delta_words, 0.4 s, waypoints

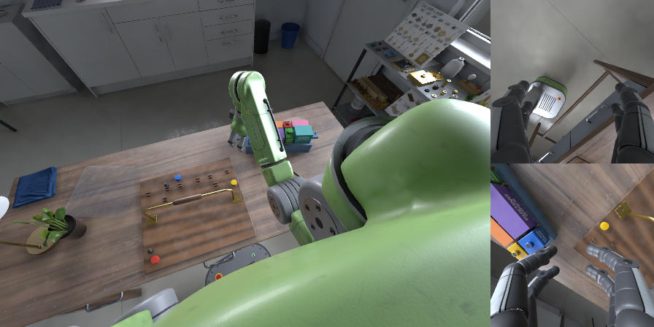R -11 574 435, -6 99 9, -49 4 -87, 44, tips 19 -30 147, 18 30 147, -18 30 147, -18 -30 147. L -533 650 -337, 0 100 0, -84 0 55, 126, tips 18 74 147, 18 -74 147, -18 -74 147, -18 74 147. Base. Head -30 60. Camera 775, 0 87 50, 100 0 0

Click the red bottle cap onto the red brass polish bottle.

R left 113 up 3 near 97 cw 6 tipleft 4t500500500i500500500m500500500r500500500 L right 0 tipaway 0 B500500500
